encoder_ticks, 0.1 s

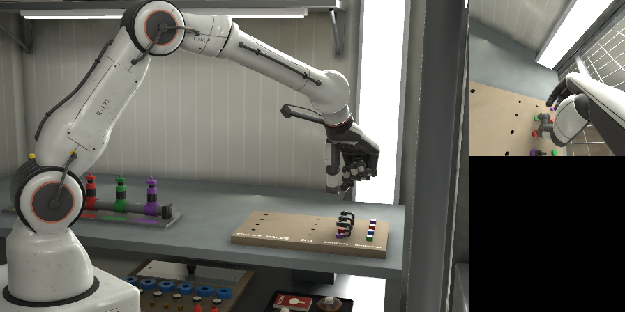R joints 19 28 85 18 44 -59, 747 -146 101, -1 1 -100, 98 18 -1, 8, tips 24 46 154, 25 88 157, 9 62 105, -14 57 94, -31 55 85. Torso joints 459. Base. Camera -445 -993 472, 69 70 -19, 71 -70 1
2262,2368,3019,2247,2543,1380,8,24,46,154,25,88,157,9,62,105,-14,57,94,-31,55,85,459,0,0,2048

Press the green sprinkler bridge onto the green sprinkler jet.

2268,2383,3004,2253,2539,1371,8,24,46,154,25,88,157,9,62,105,-14,57,94,-30,55,85,459,0,0,2048
